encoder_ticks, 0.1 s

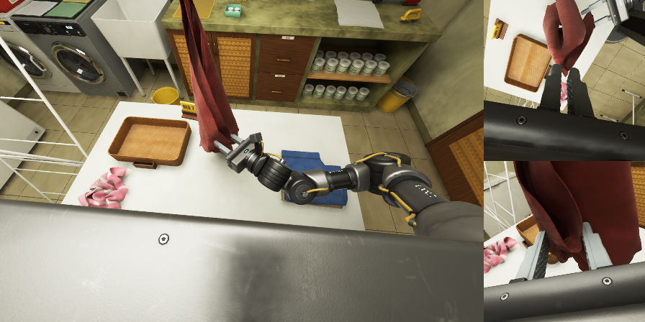R joints 49 20 -105 119 41 -40 -146, 442 95 335, 61 78 -17, 79 -62 0, 39. L joints 152 3 -136 81 -66 67 -105, 510 142 702, 0 0 -100, -98 -18 0, 9. Torso joints 939. Base. Head 5 62. Camera 115 6 816, 47 4 -88, 9 -100 0
2607,2277,849,3406,2510,1596,387,39,3781,2087,495,2970,1294,2811,856,9,939,0,0,2048,2104,2754

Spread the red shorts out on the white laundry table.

2607,2277,849,3405,2510,1597,388,36,3782,2087,495,2970,1294,2812,856,5,939,0,0,2048,2103,2754
